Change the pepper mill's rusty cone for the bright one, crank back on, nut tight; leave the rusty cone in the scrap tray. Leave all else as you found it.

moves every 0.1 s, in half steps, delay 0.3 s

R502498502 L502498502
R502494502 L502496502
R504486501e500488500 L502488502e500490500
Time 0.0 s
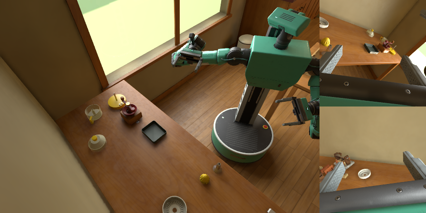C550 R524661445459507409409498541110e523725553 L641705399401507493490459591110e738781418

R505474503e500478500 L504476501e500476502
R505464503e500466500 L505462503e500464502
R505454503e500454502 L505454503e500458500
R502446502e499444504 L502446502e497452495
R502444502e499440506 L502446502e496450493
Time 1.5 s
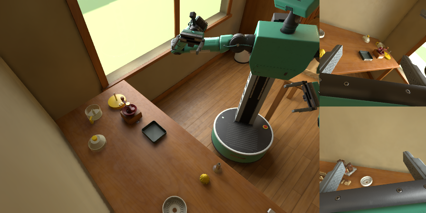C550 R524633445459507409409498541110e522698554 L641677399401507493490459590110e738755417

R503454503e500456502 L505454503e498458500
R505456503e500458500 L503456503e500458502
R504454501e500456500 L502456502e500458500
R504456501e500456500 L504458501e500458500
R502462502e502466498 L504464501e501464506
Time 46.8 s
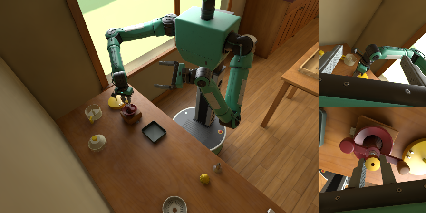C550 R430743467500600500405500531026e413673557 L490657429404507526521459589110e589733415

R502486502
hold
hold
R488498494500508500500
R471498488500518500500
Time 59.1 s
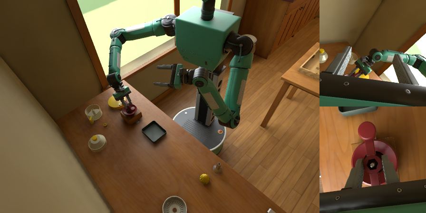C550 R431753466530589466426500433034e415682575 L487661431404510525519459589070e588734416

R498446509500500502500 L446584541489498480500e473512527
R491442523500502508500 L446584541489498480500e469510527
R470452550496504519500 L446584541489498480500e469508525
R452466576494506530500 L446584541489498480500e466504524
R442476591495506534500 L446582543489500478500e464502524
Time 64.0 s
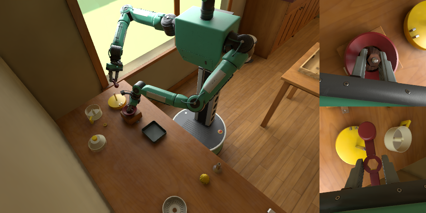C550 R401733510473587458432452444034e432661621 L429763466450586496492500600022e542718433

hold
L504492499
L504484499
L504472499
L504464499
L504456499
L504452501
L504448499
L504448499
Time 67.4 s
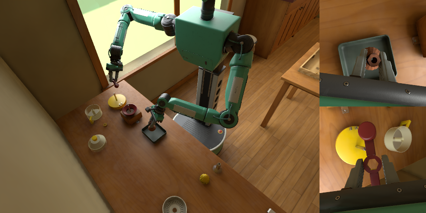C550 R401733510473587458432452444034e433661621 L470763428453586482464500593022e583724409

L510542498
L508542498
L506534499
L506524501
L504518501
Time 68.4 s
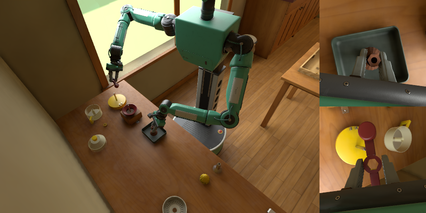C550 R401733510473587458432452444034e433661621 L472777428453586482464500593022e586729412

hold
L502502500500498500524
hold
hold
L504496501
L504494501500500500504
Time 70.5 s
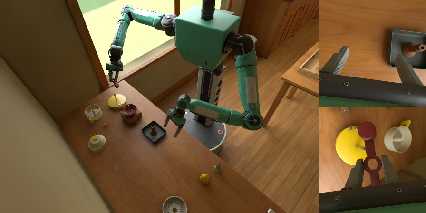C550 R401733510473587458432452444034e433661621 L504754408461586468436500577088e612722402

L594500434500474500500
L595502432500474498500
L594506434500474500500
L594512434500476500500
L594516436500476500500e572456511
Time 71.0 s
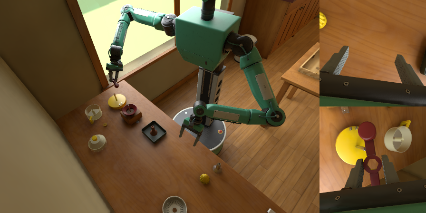C550 R401733510473587458432452444034e433661621 L529754390469586460420499560088e636714401

L592522436500478500500e566454510
L590526437500480500500
L584528444500482500500
L573526451500484500500
L553522463500490498500
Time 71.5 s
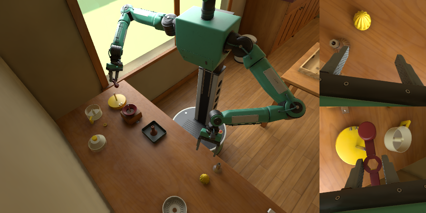C550 R401733510473587458432452444034e432661621 L554758373478586454409499542088e656703404

L536514478500494498500
L516506490500496500500
hold
L502498502
hold
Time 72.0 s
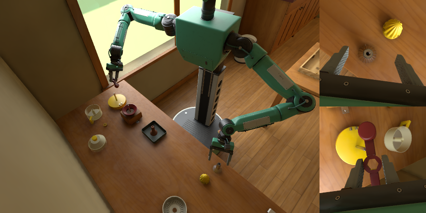C550 R401732509473587458432452444034e432661621 L568764363484586452405500532088e665697407

L502500502498498500500
L504508499498490500500
L503516497500480500500
L503522495500472500500
L503526495500468500500
L505528495500466500500
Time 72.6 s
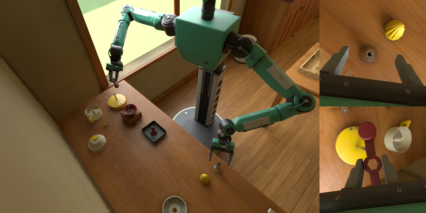C550 R401732510473587458432452444034e432661621 L569765362485586451404500529088e665697407

L505526495500466500500
L505526495500470500500
L503526497500478500500
L504526499500488500500
L502520502
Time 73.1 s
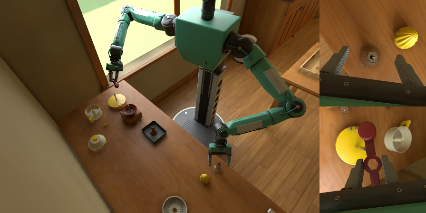C550 R401733509473587458432452444034e432661621 L569772361500586450400500500088e658707408

L502512502e493500497
hold
L502498500
hold
hold
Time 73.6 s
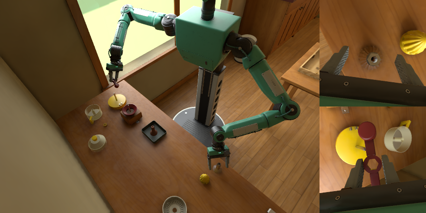C550 R401732510473587458432452444034e432661621 L570778360505586450401500490088e655711408

hold
L502498502500500500460
L502498502500500500460
L502498502500500500460
L502498500500500500460
L502498500500500500468
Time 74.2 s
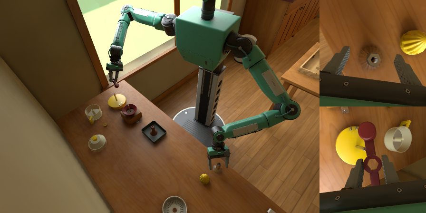C550 R401733510473587458432452444034e432661621 L570778360505586450401500490073e655710408

hold
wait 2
L500490502
L500476502
L502452502498502500500
L502426502498506500500
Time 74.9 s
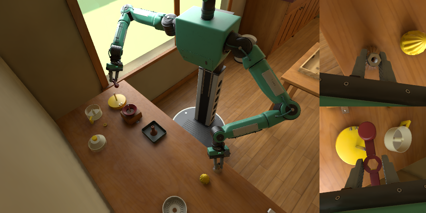C550 R401732509473587458432452444034e432661621 L570778360505586450401500490022e655710408

L497406505500506500500
L488394511500508500500
L472396523500510500500
L454404535500516500500
L439422547500524500500
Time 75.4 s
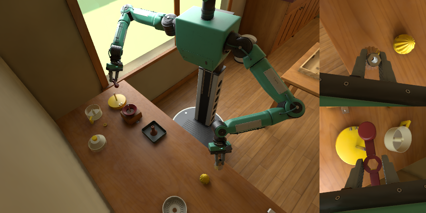C550 R401732509473587458432452444034e432661621 L569764360504586449400500493022e657705406

L425440558500530500500
L414460566500532500500
L411476569500532500500e428526481
L409486570500530500500
L409490570500530502500
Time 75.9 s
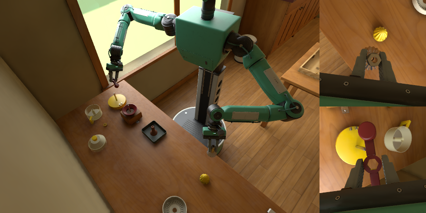C550 R401733509473587458432452444034e432661621 L556741370495586450401500511022e651703401

L409492572500530502500
L411490571500528500500
L410490573500528500500e406518494
L410490573500530502500e409494488
L409490572500530502500e411488487
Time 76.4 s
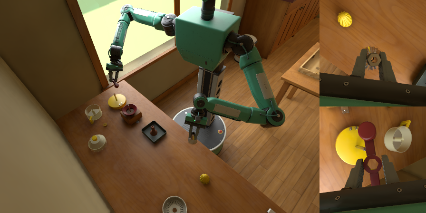C550 R401733509473587458432452444034e432661621 L531738388481586453407500538022e630711398

L411490571500530500500e407496498
L411490571500528500500e408506508
L412490573500528502500e409504514
L414490573500530502500
L413490571500530502500
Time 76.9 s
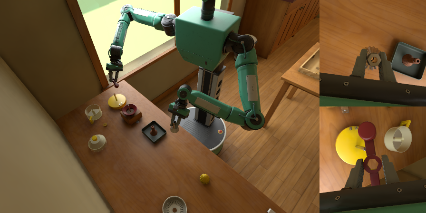C550 R401733510473587458432452444034e433661621 L506736407470587460421500561022e605712396

L413490571500528500500
L412490573500528500500
L412488575500530502500
L412488573500530502500
L414488573500528502500
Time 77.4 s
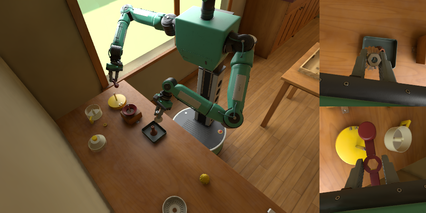C550 R401733510473587458432452444034e433661621 L481734426460587469439500579022e581712400

L414488573500528502500
L414490573500530500500
L416490572498530500500
L416490572500528502500
L417490570500528502500
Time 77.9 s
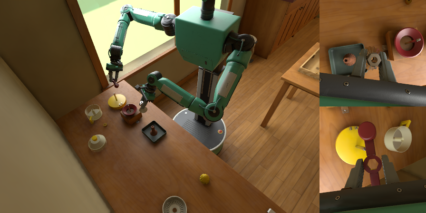C550 R401733510473587458432452444034e432661621 L456732445453586481462500593022e559708409

L430500561500524502500
L450518544500518502500
L471530525500512502500
L488530511
L500522502
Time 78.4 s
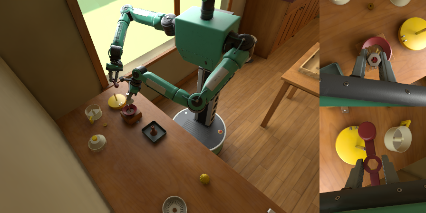C550 R401733510473587458432452444034e432661621 L433731463450586493487500599022e540702422

L504510499
L504500499
hold
hold
L504502501
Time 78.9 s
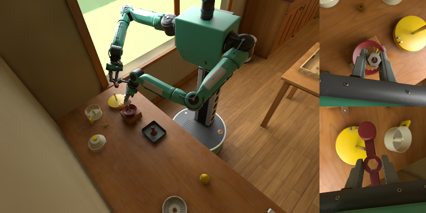C550 R401733509473587458432452444034e432661621 L429738466449586496492500600022e538704426

L504510499
L504516499
L504518499
L504518499
L504516499
L504512499
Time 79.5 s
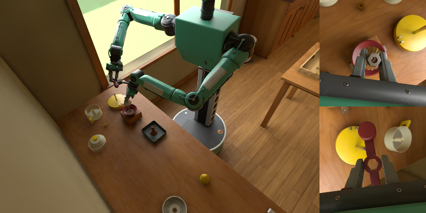C550 R401733510473587458432452444034e432661621 L429740466449586496492500600022e538705426

L506506501
L505500503500500500500
hold
L500496502
L500498500
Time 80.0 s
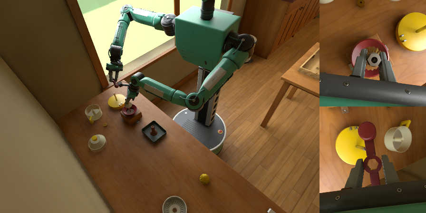C550 R401733510473587458432452444034e432661621 L429745466449586496492500600022e539707427

hold
L503498497
L504500499
L504504501
hold
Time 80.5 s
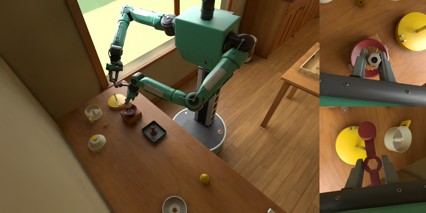C550 R401733510473587458432452444034e432661621 L429745466450586496492500600022e539707427

hold
hold
L504500501504500501500
L505506503508500500500
L503510503508500500500
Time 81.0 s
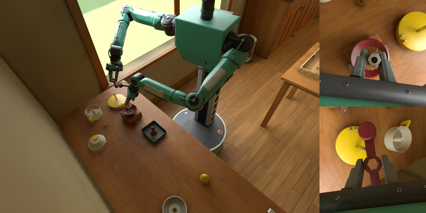C550 R401733510473587458432452444034e432661621 L429746466450586496492500600022e539708427

L503512505
L503512505
L503510505
L503510503
L503508503500500500500
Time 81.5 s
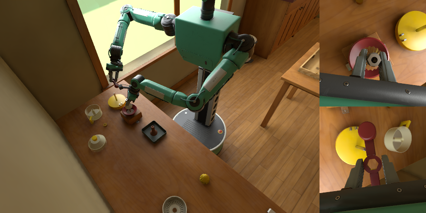C550 R401733509473587458432452444034e432661621 L429749466450586499492496600022e540709427

L503504503
hold
hold
hold
L502506502498502500500
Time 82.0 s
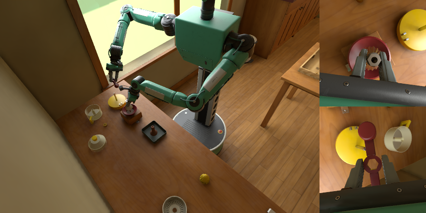C550 R401733510473587458432452444034e433661621 L429751466450587498492497600022e540710428

L502516502494502501500
L504522501494500501500
L504524499
L502528500
L502528500
L504522501
L504516501
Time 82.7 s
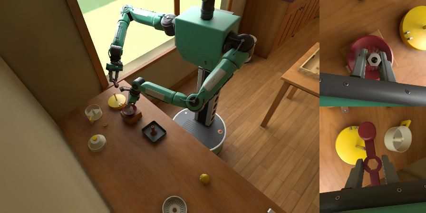C550 R401733510473587458432452444034e432661621 L429756466450586496492500600022e540712429

L504514499
L504512499
hold
L502498502
hold
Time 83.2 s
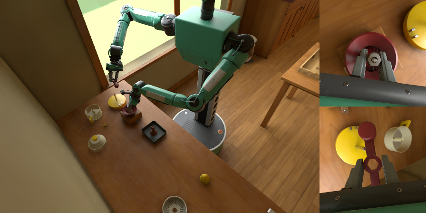C550 R401733510473587458432452444034e432661621 L429763466450586496492500600022e541714431

hold
L502498500500500500524
hold
hold
L504498501
L504496501
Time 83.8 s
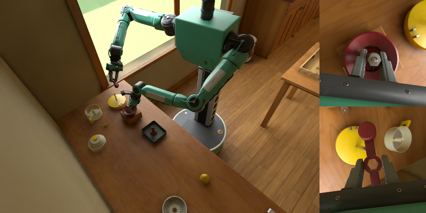C550 R401733510473587458432452444034e432661621 L429764466450586496492500600034e541714431

L506488501
L508474500
L513454501
L518442500
L525438494
R504496499 L533442484500498500500e513490475
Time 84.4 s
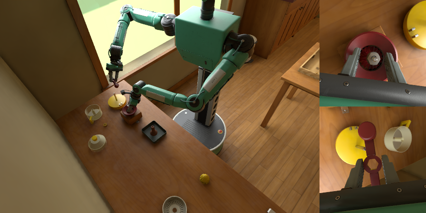C550 R401733510473587458432452444034e432661621 L429761466450586496492500600046e541714430

R511500487501498496500 L550450466500492500500
R522502470502496489500 L567460450500488498500
R536506449504496483500 L575466440500486498500
R550510429505494476500 L580470435502484498500
R559514417506494470500 L580472435502484498500
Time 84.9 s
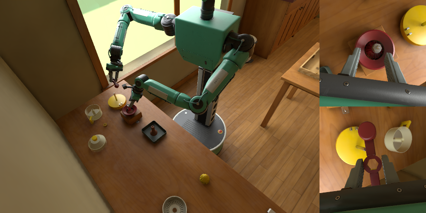C550 R401733509475587458432453444034e432661620 L437747463450586495490500599046e545711422

R564516410505492466500e452530406 L582470435500484498500
R565514407504492464500 L580472437500486498500
R565512407504492464500 L580472437502486498500
R562514412505492468500 L575474442502486498500
R556514422506494470500 L565476451500488498500
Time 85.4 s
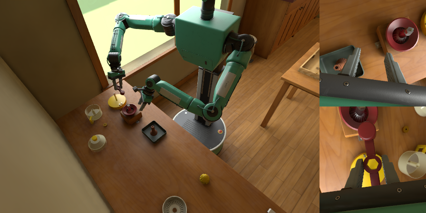C550 R414737490498592461426472438034e422669603 L457739447452587488476500597046e562710408

R543520443503496477500 L549482464500492498500
R527526465501496485500 L534488476500494500500
R515532484501498494500 L518494490500496500500
R509534494
R504534499
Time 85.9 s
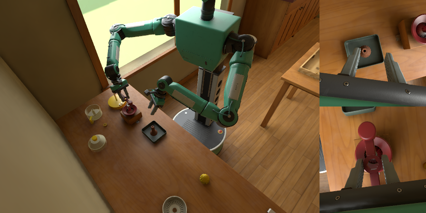C550 R429741468527590466426497432034e415677579 L474733433455588484466500594046e577708399

R504526499e500506490 L502498500
R502514500
hold
hold
hold
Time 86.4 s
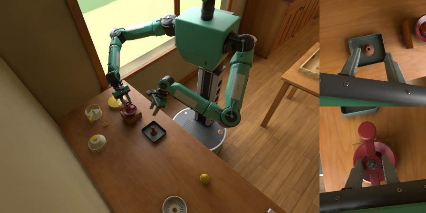C550 R430750466530589467427500432034e415681575 L476732431455588483464500593046e579708399

R504498501508500506500
R504500501513502511500
R504502501510500510500
R504506501
R503504503
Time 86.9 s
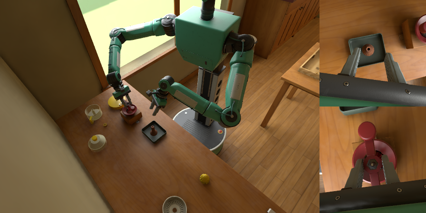C550 R430751466528591470427500432034e415681574 L476732431455588483464500593046e579708398

R501500504
R499500506
R497500507500500498500
R499500504492500494500
R498500502488502490500
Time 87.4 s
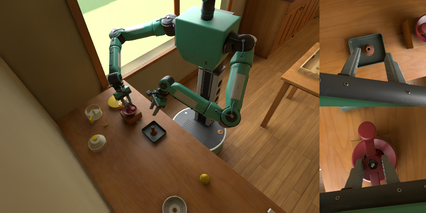C550 R430752466525593472427499432034e414681572 L476732431455588483464500593046e579708398

R502502502490502492500
R504504501
hold
hold
hold
